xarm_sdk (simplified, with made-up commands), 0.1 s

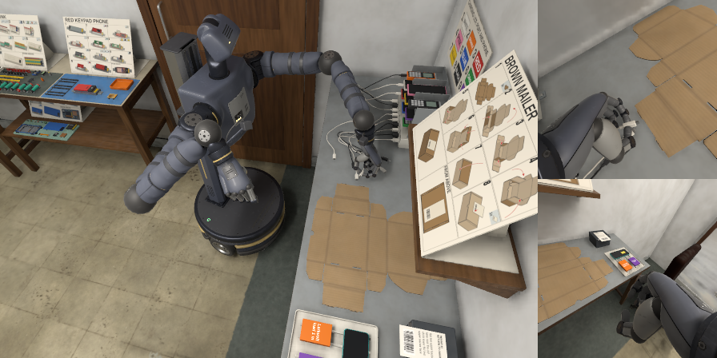R 419 -399 1040, 24 24 -94, 71 -70 0, 13, tips 17 28 106, 17 67 108, 6 43 74, -10 40 66, -22 39 60. L 648 -4 814, -29 -34 -89, -93 -11 35, 0, tips 18 -36 106, 21 -54 108, 7 -45 63, -10 -43 55, -22 -42 50. Base. Camera 768 -862 1804, -34 54 -77, 88 46 -6
right.set_servo_cartesian([418.8, -398.8, 1040.1, -179.9, -19.8, 45.3])
right.set_gripper_position(112)
right.move_thumb(17.1, 27.5, 106.1)
right.move_index(17.3, 66.9, 108.0)
right.move_middle(6.4, 43.4, 73.9)
right.move_ring(-10.3, 39.9, 66.1)
right.move_little(-21.7, 38.6, 60.0)
left.set_servo_cartesian([648.3, -4.1, 814.1, 158.8, -16.4, -77.2])
left.set_gripper_position(0)
left.move_thumb(17.8, -36.2, 105.9)
left.move_index(21.2, -53.7, 108.1)
left.move_middle(6.6, -45.1, 62.6)
left.move_ring(-10.1, -43.1, 55.3)
left.move_little(-22.0, -42.1, 50.2)
base.move(0.0, 0.0, 0.0)

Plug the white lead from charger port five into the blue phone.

right.set_gripper_position(115)
right.move_thumb(17.2, 27.0, 105.8)
right.move_index(17.3, 67.6, 107.2)
right.move_middle(6.4, 43.5, 74.1)
right.move_ring(-10.4, 39.9, 66.0)
right.move_little(-21.4, 38.6, 60.0)
left.set_servo_cartesian([658.4, -1.7, 810.2, 156.7, -15.9, -72.8])
left.set_gripper_position(3)
left.move_thumb(18.6, -45.0, 101.3)
left.move_index(20.9, -45.7, 102.9)
left.move_middle(6.6, -45.1, 62.7)
left.move_ring(-10.1, -42.7, 55.4)
left.move_little(-21.5, -41.8, 50.4)
base.move(0.1, 0.0, 0.0)
